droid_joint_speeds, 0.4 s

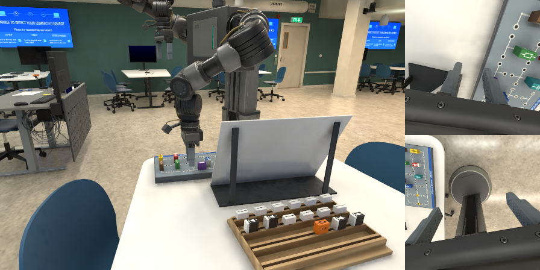R joints 119 14 -79 143 -76 31 -135, 300 -99 455, 0 0 -100, 0 -100 0, 110. L joints 75 51 -110 107 -63 -18 -55, 417 353 103, -1 0 -100, -33 -94 0, 36. Torso joints 830. Base. Camera 817 1072 479, -50 -80 -32, -85 53 0

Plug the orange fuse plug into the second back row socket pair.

[0.00, 0.00, 0.00, 0.00, 0.00, 0.00, 0.00, 0.00, 0.09, 0.04, 0.03, -0.80, 0.03, 0.49, -0.72, 0.67, 0.000, 0.000, 0.000, 0.000]
